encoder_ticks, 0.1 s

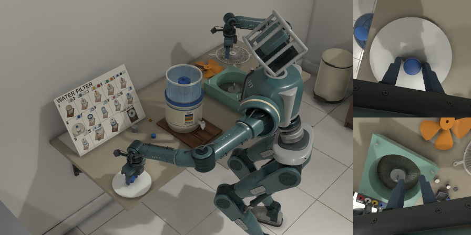R joints 106 87 -89 118 -81 105 -163, 339 -399 925, 0 0 -100, 26 -97 0, 29. L joints 81 65 -94 73 92 -68 -8, 526 474 754, 18 -5 -98, -26 -97 0, 43. Torso joints 269. Base. Camera -133 1730 2297, 26 -72 -64, -94 -34 0
3256,3039,1036,3395,1127,3238,198,29,2975,2791,982,2875,3090,1280,1956,43,269,0,0,2048

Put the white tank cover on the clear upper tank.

3256,3039,1036,3395,1127,3238,198,29,2976,2792,982,2875,3090,1278,1956,39,269,0,0,2048
